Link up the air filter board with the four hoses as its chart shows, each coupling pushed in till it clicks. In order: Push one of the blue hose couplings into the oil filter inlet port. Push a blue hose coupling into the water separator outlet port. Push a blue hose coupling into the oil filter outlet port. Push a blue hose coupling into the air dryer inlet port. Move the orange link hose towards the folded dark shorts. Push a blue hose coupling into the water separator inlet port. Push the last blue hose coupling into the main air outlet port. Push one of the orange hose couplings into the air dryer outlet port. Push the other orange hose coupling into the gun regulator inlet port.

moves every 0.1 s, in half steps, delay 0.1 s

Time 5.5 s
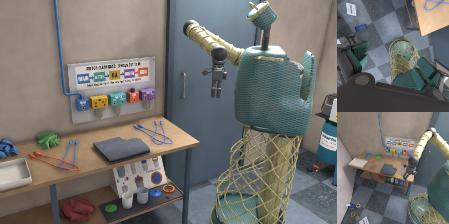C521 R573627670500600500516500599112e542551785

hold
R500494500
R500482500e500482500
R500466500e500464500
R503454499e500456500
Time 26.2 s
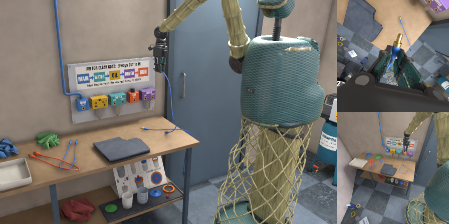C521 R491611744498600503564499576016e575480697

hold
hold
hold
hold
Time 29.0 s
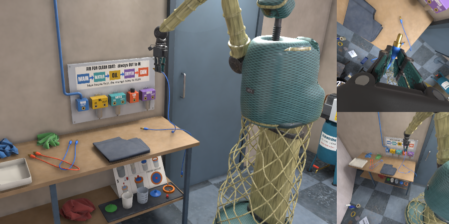C521 R491611744498600503564499576016e575480697

hold
R490500497500502500500
R477500495498504499500
R456502492498508499500
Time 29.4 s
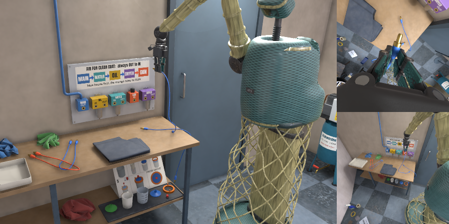C521 R490611744498600503565499576016e575480697

R437506488498512499500
R421508484497514498500
R410508483497516498500e431540491
R405506482497518498500e429544490
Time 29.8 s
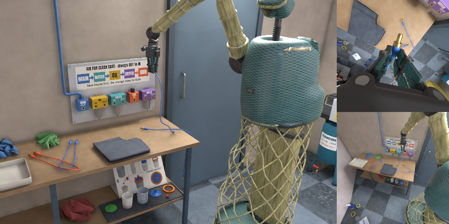C521 R478612741500600501571499571016e564485696

R404508481496518500500e432544496
R406508481496516500500
R410512483497516501500
R422526485497514501500
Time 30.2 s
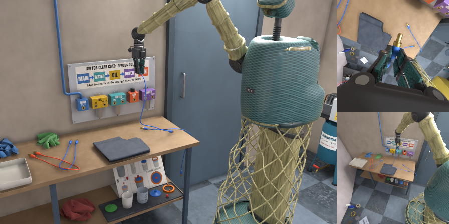C521 R457613737502600499579499561016e549495694

R438544486497512501500
R460570489497508501500
R477592495e449546504
R491608499499502502500e451548503
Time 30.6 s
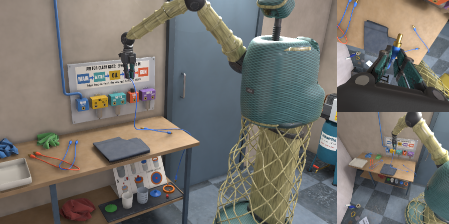C521 R443623733503600497584499554016e536505695

R497614498e452550506
R489610498e450556509
R472598497e447562510
R445580495
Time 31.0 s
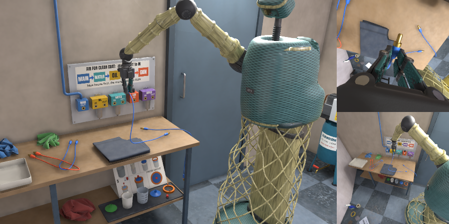C521 R440647733502600497585500553016e525517696

R422566490
R406556489
R396548490
R395546495
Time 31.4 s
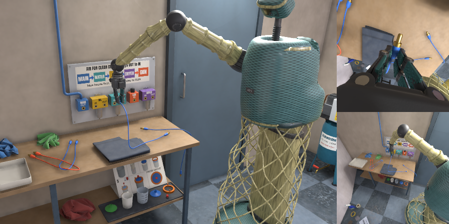C521 R427661731503600497585499553016e512535698

R402546499e451598526
R416546512
R430546527
R446540542
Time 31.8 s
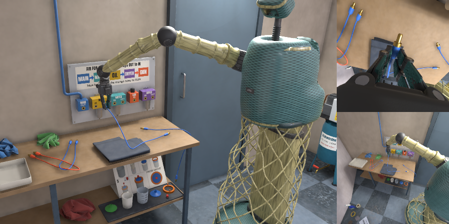C521 R405672730503600497585499553016e501556704

R461534549
R473524544
R481514535
R485502524
